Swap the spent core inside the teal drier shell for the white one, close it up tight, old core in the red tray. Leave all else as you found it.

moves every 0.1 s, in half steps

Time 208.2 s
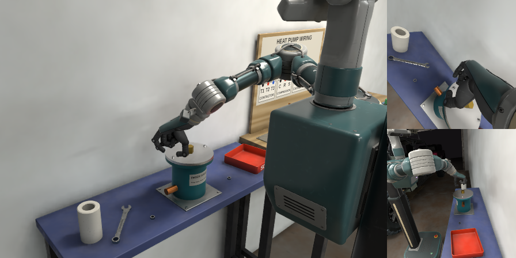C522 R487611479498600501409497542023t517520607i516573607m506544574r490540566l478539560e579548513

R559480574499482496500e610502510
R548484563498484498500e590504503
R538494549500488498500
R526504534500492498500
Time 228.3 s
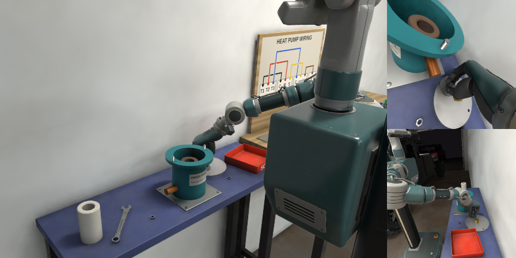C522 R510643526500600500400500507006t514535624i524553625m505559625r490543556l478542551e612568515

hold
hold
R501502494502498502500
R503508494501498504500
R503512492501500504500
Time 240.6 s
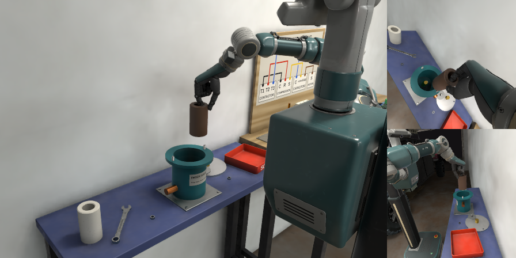C522 R514581502500600500406500535000t514537624i516559625m507545563r490543556l478542551e616543510

R584536571500510500500t505516494e591548481
R584536571500510500500
R584536571500512500500
R584536571502512498500
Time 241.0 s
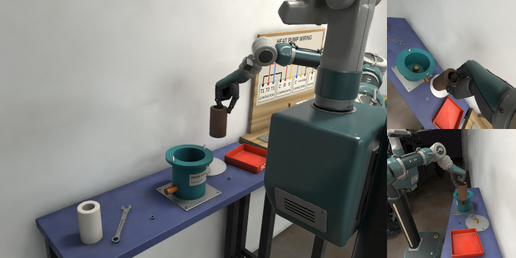C522 R530589517500600499409500542000t516537624i516559625m507545563r490543556l478542551e633553506

R586536571502512498500
R586536571502510500500
R586536571500510500500
R584536571500510500500
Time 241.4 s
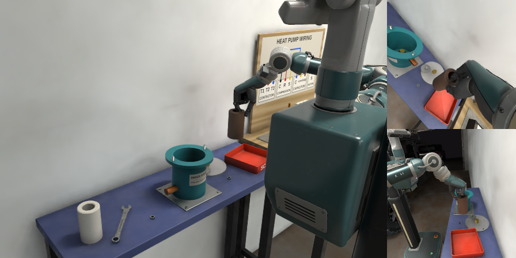C522 R547597533500600499413500548000t516537624i516559625m507545563r490543556l478542551e646562499

R584536571500512498500
R582538569502512498500
R569546557502510500500
R548564536
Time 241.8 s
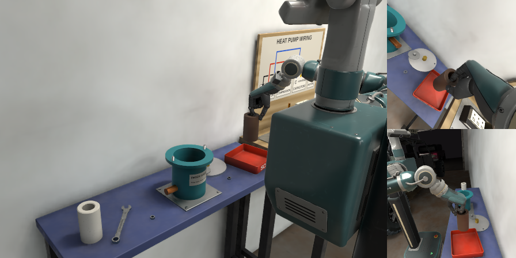C522 R562606546500600500416500555000t516537624i516559625m507545563r490543556l478542551e653566493

R524572517499502496500
R507566505495502489500
R498546500495500491500
R499522496502500502500
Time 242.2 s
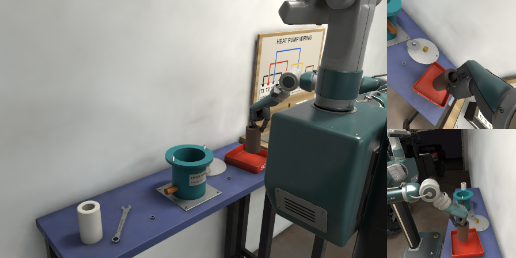C522 R563618548505600497417506555000t516537624i516559625m507545563r490543556l478542551e653567493

R503504494507500509500
hold
hold
R496496498502500502500
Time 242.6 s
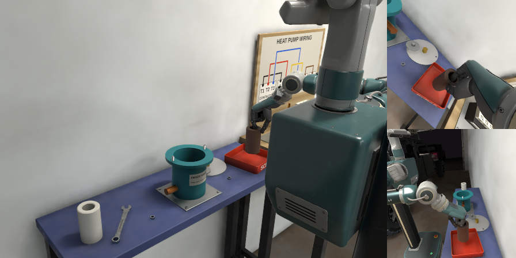C522 R564618548501600500417501555000t516537624i516559625m507545563r490543556l478542551e655567492

hold
hold
hold
hold
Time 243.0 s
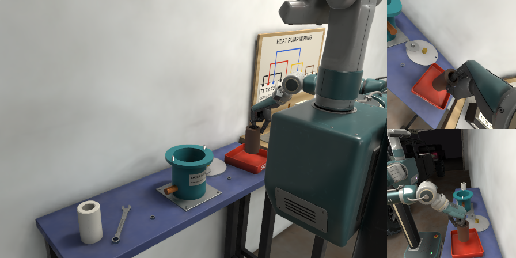C522 R564618548500600500417500555000t516537624i516559625m507545563r490543556l478542551e655568491

R498520498
R498540498
R496552498
R496546499
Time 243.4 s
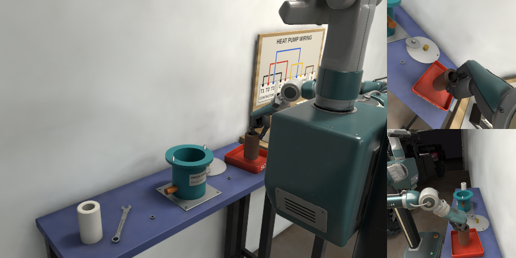C522 R563626548500600500417500555000t516537624i516559625m507545563r490543556l478542551e654568492

R496528498
R498510498
hold
Rt504515495
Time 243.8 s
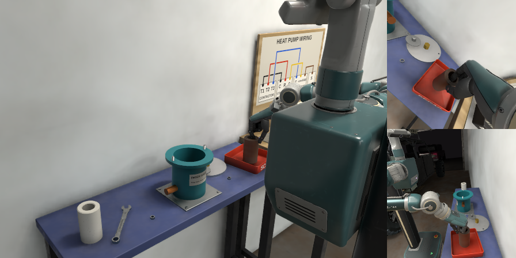C522 R563629548500600500417500555000t516537624i516559625m507545563r490543556l478542551e653568493

hold
hold
hold
R500496498
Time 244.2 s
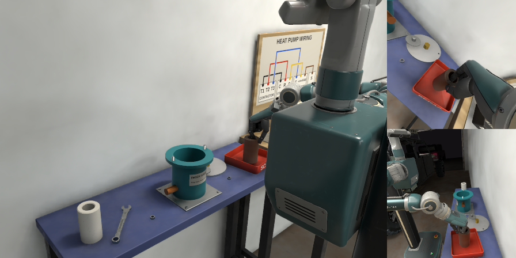C522 R563629548500600500417500555000t517537624i516559625m507545563r490543556l478542551e653568493

Rt502515495i503481493
R498496498
hold
hold
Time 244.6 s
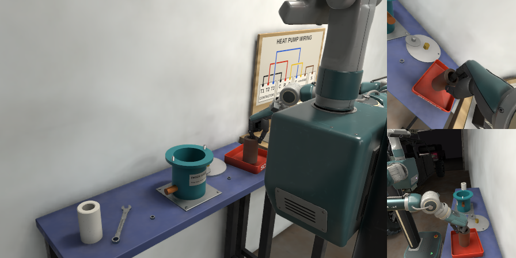C522 R563628549500600500417500555000t517537624i517558626m507545563r490543556l478542551e653568493

hold
R501500496
R501504496
R501508496
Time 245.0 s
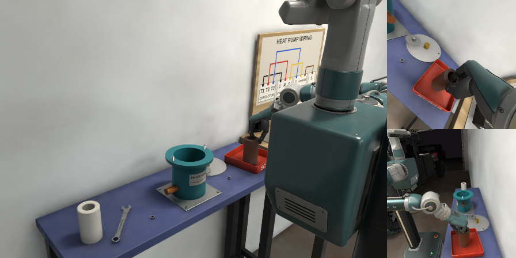C522 R563629549500600500417500555000t517537624i517558626m507545563r490543556l478542551e653568493

R500510498
R500510498
R500510498
R501496496
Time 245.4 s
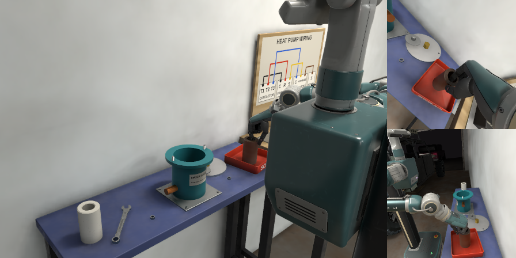C522 R562630549499600500417499555000t517537624i517558626m507545563r490543556l478542551e653568493

hold
hold
hold
hold
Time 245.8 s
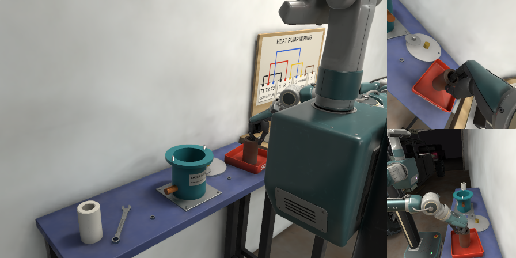C522 R563630549500600500417500555000t517536624i517558626m507545563r490543556l478542551e653568493

hold
Rt501508498i500491497
Rt500499500i500499500
Ri500501500
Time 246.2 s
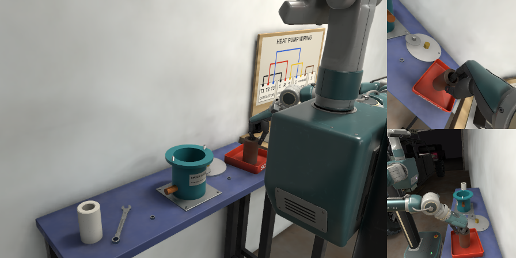C522 R563630549500600500417500555003t517535625i517559626m507545563r490543556l478542551e653568493

Rt500499500i500501500
Rt500499500i500502500
Rt500498500i500503500
Rt499495499i499505499m500499504r500499504l500498503
Rm500499506l500499503
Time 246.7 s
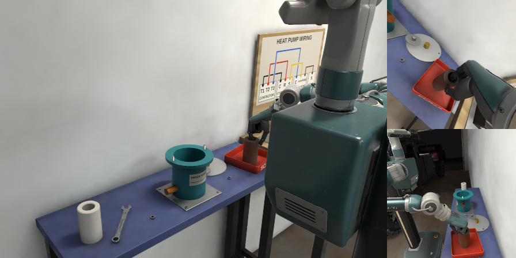C522 R563630549500600500417500555008t516531624i516564625m507544565r490542558l478541552e653568493

Rt499497500i499502500m500500506r500498507l501498506
Rm500500502l500499503
Ri499500500m500498504r500500503l500500503
Rm500499504r500500502l500500502
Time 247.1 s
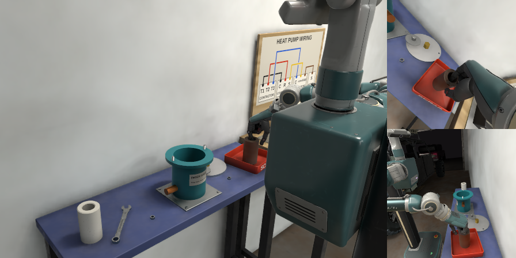C522 R563630549500600500417500555011t516529625i515565625m507543571r490541563l478540557e653568493

R501484496m500500505r500500502
R501462496m500500502
R493434493m499501501r500500502l500500501
R482410486502498500500t499500500
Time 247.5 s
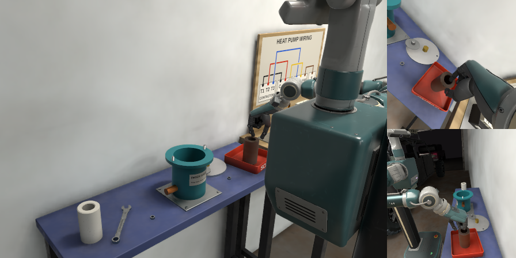C522 R562621548499600500417499555011t516529625i515565625m506543574r490541566l478540559e654567492

R463404471500494500500
R442416450500490500500m500500501l501499501
R424442434500486500500
R413468424500484500500
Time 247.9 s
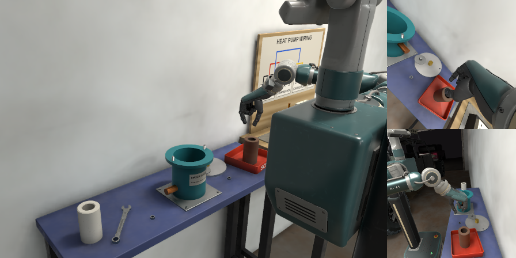C522 R551606538499600501413499549011t515529625i515565625m506543574r490541566l479539560e650566496

R409488420498484500500
R408498418498484500500e447482538
R408500418500484500500e443478539
R408500418500482502500
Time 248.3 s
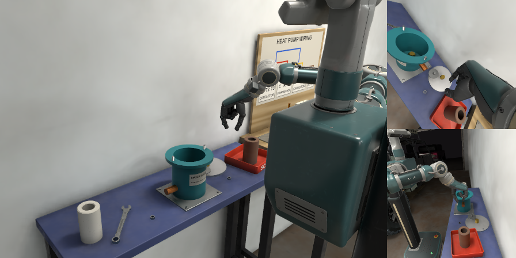C522 R532606522500600501408500539011t515529625i515565625m506543574r490541567l479539560e639562503

R408500418500482502500
R408500418500484500500
R408500418500484500500
R408500418500484500500e405482532
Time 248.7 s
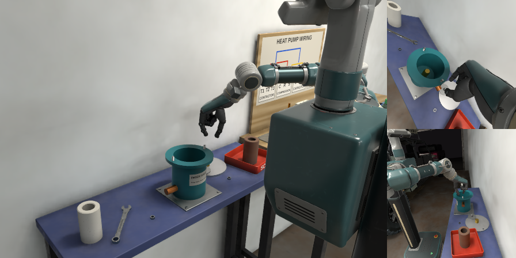C522 R514606505500600500404500528011t515529625i515565625m506543574r490541567l479539560e622558511

R410500418500484502500e402476524
R410502418500484500500
R410502418500484500500
R408500418500484500500
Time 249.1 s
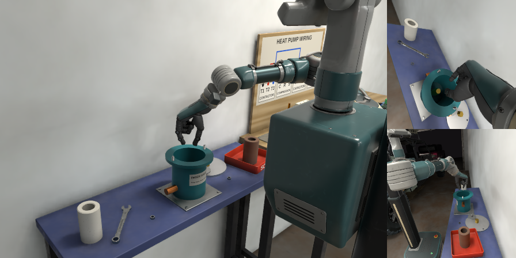C522 R496607489500600500401500517011t515529625i515565625m506543574r490541567l479539560e601554515

R408500418500484502500
R410500418500484502500e390492492
R410500418500484502500e391490484
R409498420500482502500e390492476
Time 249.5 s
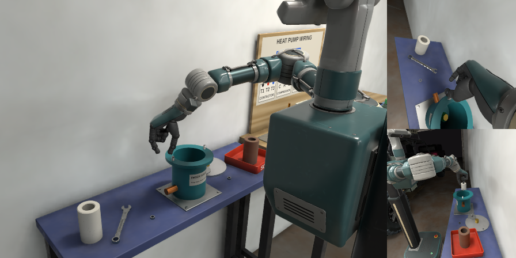C522 R478607473500600500400500505011t515529625i515565625m506543574r490541567l479539560e578552514

R408500418500482500500
R409500420500484500500
R410502418502484502500
R409502420502484502500e402506449
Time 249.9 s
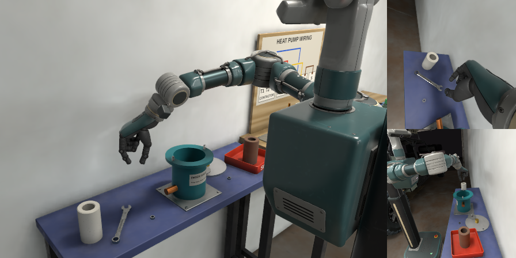C522 R460607457500600500400500493011t515529625i515565625m506543574r490541567l479539560e556553506

R410504418500484502500e406506444
R409512420500484502500e409512438
R419530427500486502500
R431554437500488500500
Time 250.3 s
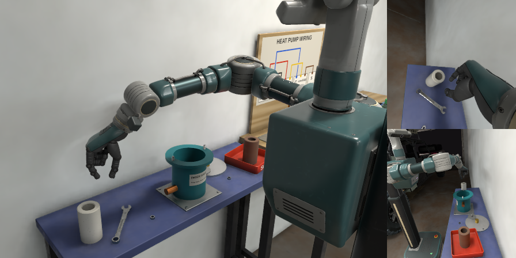C522 R443611441500600500401500483011t515529625i515565625m506543574r490541567l479539560e538555494

R451566455500492500500
R475564475
R493546491502498502500
R502522498
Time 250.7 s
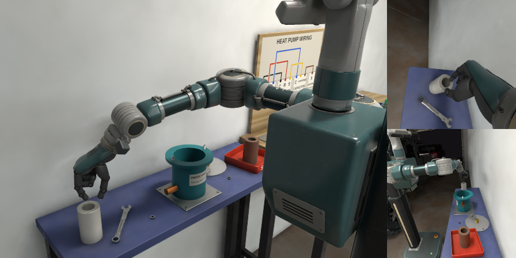C522 R438622437501600500402501480011t515529625i515565625m506543574r490541567l479539560e530563488

R502504500500500502500
hold
hold
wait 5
R502502498
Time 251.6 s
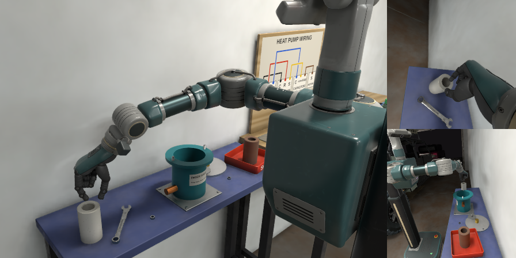C522 R438623437500600500402500480011t515529625i515565625m506543574r490541567l479539560e531564488

hold
hold
R502498500
hold
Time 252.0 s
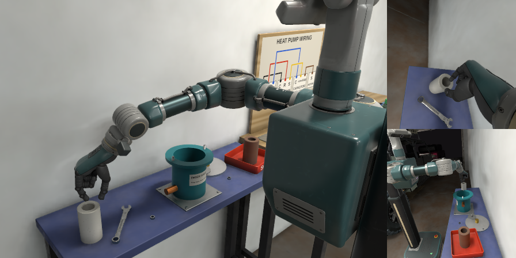C522 R438623437500600500402500480011t515529625i515565625m506543574r490541567l479539560e531564488

hold
R509512495
R513524496
R513532496e502510502
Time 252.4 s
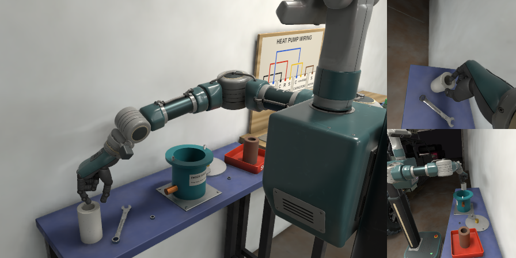C522 R439626437500600500402500480011t515529625i515565625m506543574r490541567l479539560e531565489

R506528499
R502524496
R502520496
R502512498
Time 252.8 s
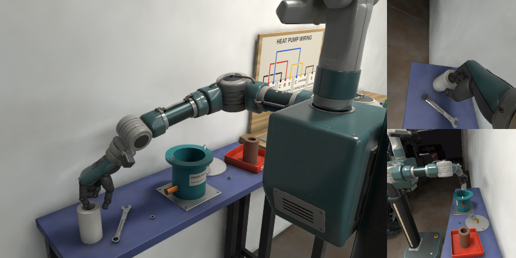C522 R440630437500600500402500480011t515529625i515565625m506543574r490541567l479539560e531567489

hold
hold
R500500498
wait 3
Rt500506500i500495500
hold
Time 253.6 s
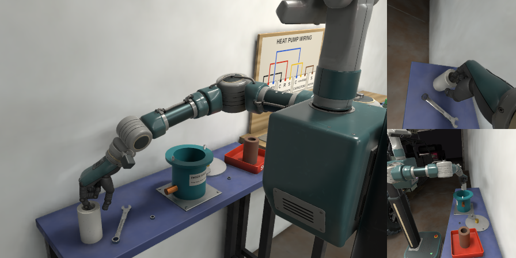C522 R440631437500600500402500480009t515530625i515564625m506543574r490541567l479539560e531567489

Rt500506500i500495500
Rt500505500i501495500
Rt500505500i501495500
Rt500503499i500496499
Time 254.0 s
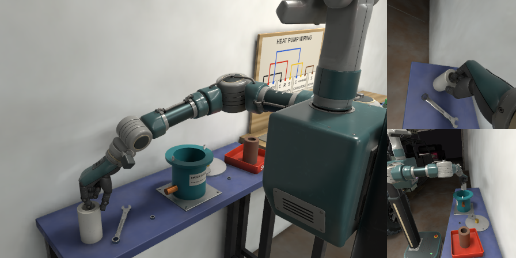C522 R440631437500600500402500480001t515535625i516559626m506544574r490541567l479539560e531567489

Rt501509496i501490496m500500498r500500498l500500498
Rt502516494i503485494m500500497r500500497
R500496498t502518493i503484493m500500497r500500497l501500497
R500492498i503484494m500500497r500500497
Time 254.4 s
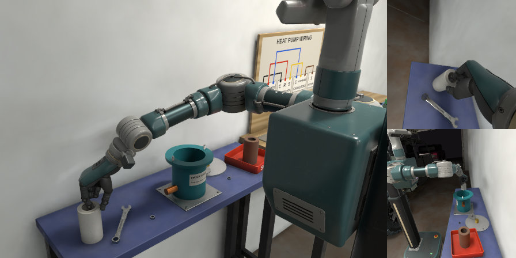C522 R440631437500600500402500480000t515536624i516558625m506544571r490540563l479539557e531567489

R500480498m500500497r500500497l501501497
R502462498m500500497r500500497
R507438505500502500500i502483493m500500497r500500497l500500498
R517414512500504500500m500500497r500500497l500500498
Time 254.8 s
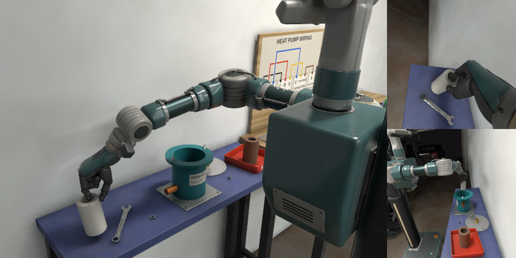C522 R440622438500600500402500481000t515538624i517559626m506544568r491540560l479540554e532564490

R531404524500506500500e533442526
R548406538500510500500t503515495m500500497r500501498l500501498e548440536
R562420552500514500500e563448544
R573434560500516500500e574460550
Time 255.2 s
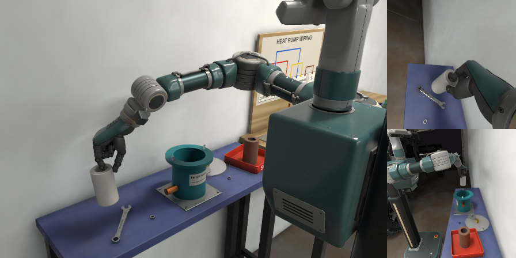C522 R450605446500600500401500488000t515537624i517559625m506544564r491541558l479541552e541553497

R578448564500518498500m500501498r499501499l500501499e581468549
R580452565500518498500e585472545
R580454565500518498500e589476542
R580454565500518500500r500501499e592478536
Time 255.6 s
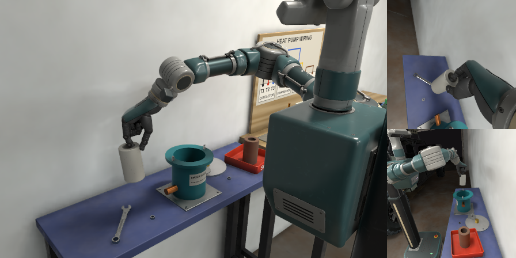C522 R466595460500600500400500501000t515537624i517559625m506545563r490542557l478541551e558547506

R580454567500518500500e593480530
R580454567500518498500e594480524
R580454567500518498500
R580454565500518498500
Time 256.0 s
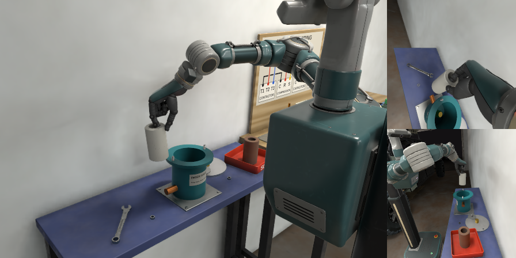C522 R483587474500600500401500514000t515537624i517559625m506545563r490542556l478541551e578543512

R580456565500520500500
R580460567500520500500
R578480564500518498500e593506502
R573508558500516498500e589518501
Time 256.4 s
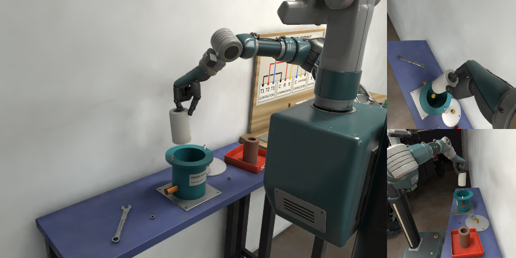C522 R498581488500600500404500527000t515537624i517559625m506545563r490542556l478541551e597543513

R555532541500512498500e566524500
R531544522
R509536505
R500520498
